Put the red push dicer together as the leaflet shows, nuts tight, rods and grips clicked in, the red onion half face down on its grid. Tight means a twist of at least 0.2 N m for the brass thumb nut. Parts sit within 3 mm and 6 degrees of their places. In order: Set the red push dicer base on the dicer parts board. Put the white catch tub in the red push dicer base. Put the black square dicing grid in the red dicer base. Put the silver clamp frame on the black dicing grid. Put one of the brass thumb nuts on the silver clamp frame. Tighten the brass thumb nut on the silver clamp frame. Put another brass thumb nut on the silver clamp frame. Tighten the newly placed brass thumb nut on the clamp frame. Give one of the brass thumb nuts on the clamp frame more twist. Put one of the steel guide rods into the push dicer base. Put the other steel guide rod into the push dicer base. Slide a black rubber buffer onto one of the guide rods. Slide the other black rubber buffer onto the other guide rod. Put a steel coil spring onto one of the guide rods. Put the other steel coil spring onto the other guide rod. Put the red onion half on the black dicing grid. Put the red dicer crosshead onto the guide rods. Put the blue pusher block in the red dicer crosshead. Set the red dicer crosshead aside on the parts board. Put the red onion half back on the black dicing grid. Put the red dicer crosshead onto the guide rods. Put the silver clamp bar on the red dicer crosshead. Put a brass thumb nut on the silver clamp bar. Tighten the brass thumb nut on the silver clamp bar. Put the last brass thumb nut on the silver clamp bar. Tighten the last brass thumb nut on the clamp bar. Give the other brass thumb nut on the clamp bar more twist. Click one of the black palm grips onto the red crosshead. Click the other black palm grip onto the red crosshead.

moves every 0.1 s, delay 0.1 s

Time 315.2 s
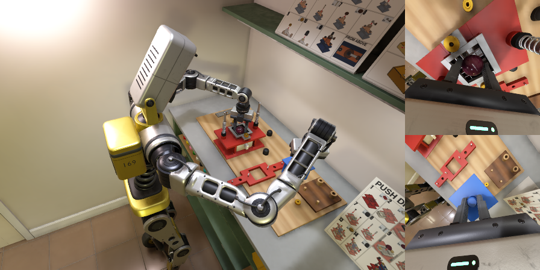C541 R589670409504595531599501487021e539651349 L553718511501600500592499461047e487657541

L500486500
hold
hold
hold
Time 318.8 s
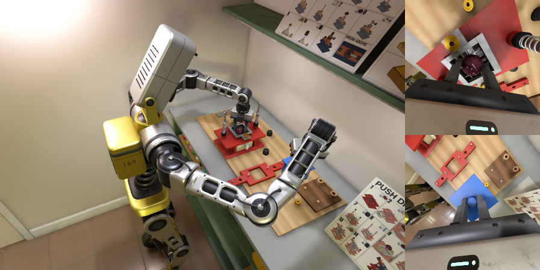C541 R589670409503595531599501487021e539651348 L553719511501600501592500461047e487657540

hold
L500500500499500500507
hold
L500500500500500500500
hold
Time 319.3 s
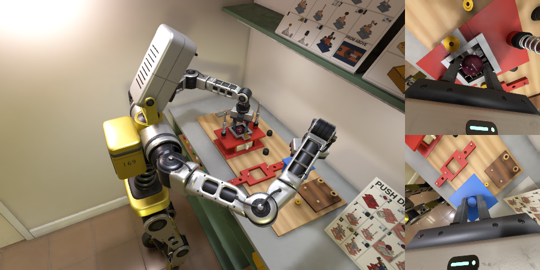C541 R589670409503595531599501487021e539651348 L553719511501600500592499461054e487657540

hold
hold
L500486500
L500473500
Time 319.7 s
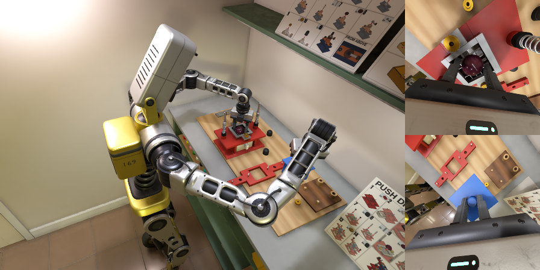C541 R589670409503595531599501487021e539651348 L553717511501600500592500461054e487656540

L500466500
L500467498
L503478488501503500500e507486492
L506493476502506500500
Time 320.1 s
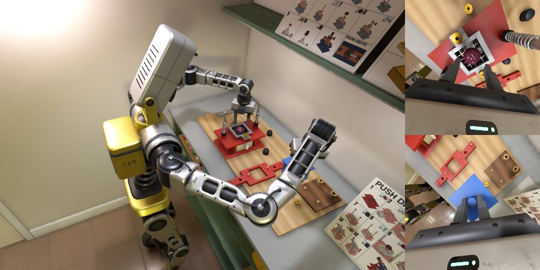C541 R589670409504595531599501487021e539651349 L554704509501600501591499459054e488650540

L511504462503511499500
L514509452503515498500
L516513445504518497500
L517514442504521496500e525504458
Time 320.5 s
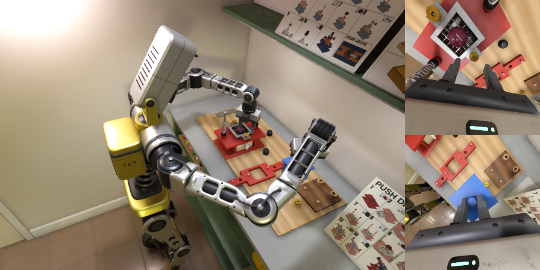C541 R589670409504595531599501487021e539652349 L559707490504600505581500441054e497651527

L517515441504523496500e522504455
L518515441504523495500e519506452
L517520444504521495500e515509452
L515525450503519495500
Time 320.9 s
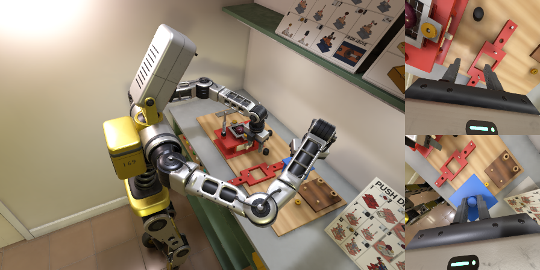C541 R589671409503595531599501487021e539652349 L567714464512599509557500418054e505654506

L511533465502516496500
L507539481502513497500
L503536493501509498500
L501527499500505498500
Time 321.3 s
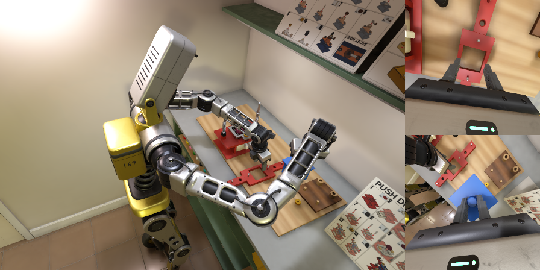C541 R589670409504595531599501487021e539652349 L570729454518598509540501408054e506663496

L500514500
L500505500
hold
hold
L500500500500500500540
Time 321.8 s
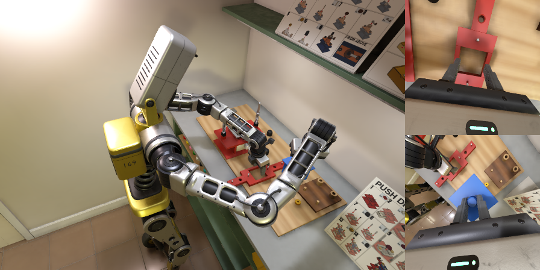C541 R589670409503595531599501487021e539652349 L570733454519598508538500408054e506665496

L500500501500500500540
L499500500500500500540
L499499500500500500540
L500499500500500500540
L500500501500500500540
L500500500
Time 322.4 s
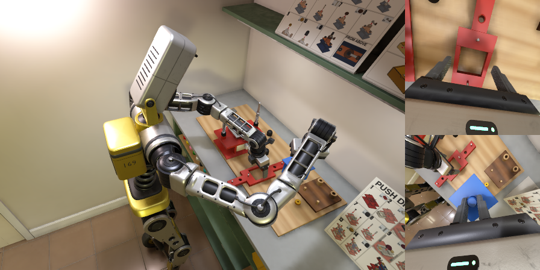C541 R589670409503595531599501487021e539652349 L570733454519598508538500408102e506665496

hold
L500501500
L500505500
L500510500500499500500
L499512500
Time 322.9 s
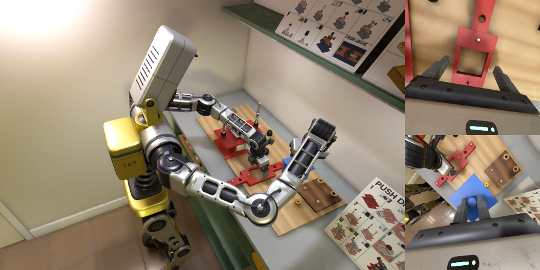C541 R589670409503595531599501487021e539652349 L570735454519598508539500408102e506666495

L499513500
L500512500
L500510500
L500507500
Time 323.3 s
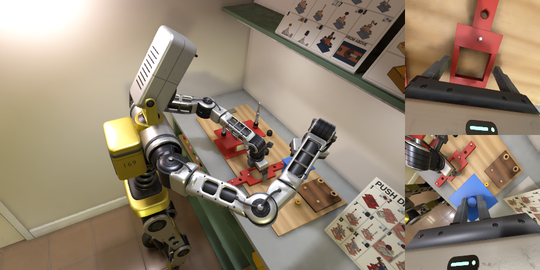C541 R589670409503595531599501487021e539652349 L570740454519598508539500408102e505669494

L500505501
L500503500
hold
hold
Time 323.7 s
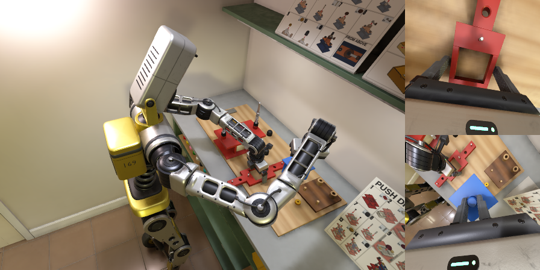C541 R589670409503595531599501487021e539652349 L570742454519598508539500408102e505670494

hold
L500500500500500500460
L500500500500500500460
L500500500500500500460
L500500500500500500490
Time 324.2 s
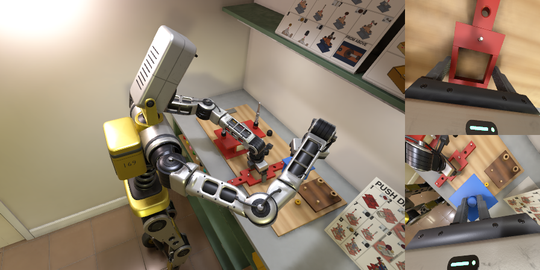C541 R589670409503595531599501487021e539652349 L570742454519598508539500408092e505670494

L500496500500500500490e501495500
L500490500500500500490e501490503
L500480500
L500472500
L500464501
